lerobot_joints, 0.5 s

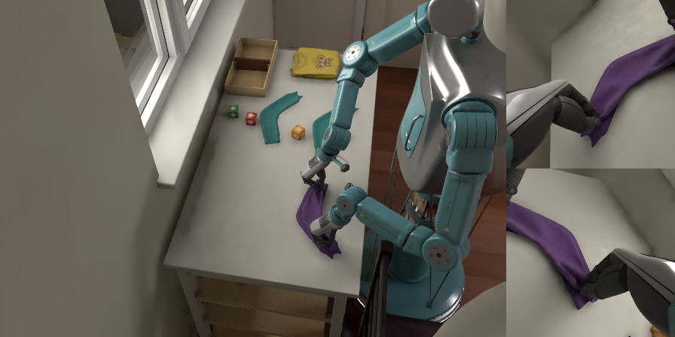R joints 54 8 -99 80 28 -65 78, 384 22 27, -24 -5 -97, 95 21 -24, 0, tips 14 38 126, 21 50 126, 4 49 125. L joints 1 31 -31 108 7 -73 51, 341 229 27, -24 -5 -97, -95 -21 24, 0, tips 14 -37 125, 20 -50 125, 4 -48 126. Torso joints 403. Base. Camera 371 1108 1423, 13 -63 -77, -99 -14 -6
{"right_j1.pos": 54.3, "right_j2.pos": 8.5, "right_j3.pos": -99.2, "right_j4.pos": 80.1, "right_j5.pos": 28.4, "right_j6.pos": -64.6, "right_j7.pos": 78.1, "right_grip.pos": 0, "right_thumb_x.pos": 14.2, "right_thumb_y.pos": 37.9, "right_thumb_z.pos": 125.7, "right_index_x.pos": 21.4, "right_index_y.pos": 50.2, "right_index_z.pos": 125.6, "right_middle_x.pos": 3.8, "right_middle_y.pos": 49.2, "right_middle_z.pos": 125.1, "left_j1.pos": 0.6, "left_j2.pos": 31.2, "left_j3.pos": -31.3, "left_j4.pos": 108.2, "left_j5.pos": 6.9, "left_j6.pos": -73.3, "left_j7.pos": 51.0, "left_grip.pos": 0, "left_thumb_x.pos": 14.4, "left_thumb_y.pos": -36.9, "left_thumb_z.pos": 125.0, "left_index_x.pos": 19.9, "left_index_y.pos": -49.8, "left_index_z.pos": 125.3, "left_middle_x.pos": 3.6, "left_middle_y.pos": -47.8, "left_middle_z.pos": 125.9, "t1.pos": 402.9, "forward.pos": 0.0, "left.pos": 0.0, "turn_left.pos": 0.0}

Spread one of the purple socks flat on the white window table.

{"right_j1.pos": 54.5, "right_j2.pos": 9.1, "right_j3.pos": -99.1, "right_j4.pos": 82.5, "right_j5.pos": 28.2, "right_j6.pos": -66.1, "right_j7.pos": 78.8, "right_grip.pos": 26, "right_thumb_x.pos": 15.2, "right_thumb_y.pos": 25.6, "right_thumb_z.pos": 124.5, "right_index_x.pos": 21.0, "right_index_y.pos": 68.3, "right_index_z.pos": 126.2, "right_middle_x.pos": 3.7, "right_middle_y.pos": 67.6, "right_middle_z.pos": 125.4, "left_j1.pos": -0.2, "left_j2.pos": 31.6, "left_j3.pos": -31.1, "left_j4.pos": 110.2, "left_j5.pos": 6.7, "left_j6.pos": -74.6, "left_j7.pos": 51.4, "left_grip.pos": 23, "left_thumb_x.pos": 15.2, "left_thumb_y.pos": -26.2, "left_thumb_z.pos": 123.7, "left_index_x.pos": 21.1, "left_index_y.pos": -67.4, "left_index_z.pos": 125.7, "left_middle_x.pos": 4.3, "left_middle_y.pos": -64.9, "left_middle_z.pos": 124.6, "t1.pos": 402.9, "forward.pos": 0.0, "left.pos": -0.1, "turn_left.pos": 0.0}
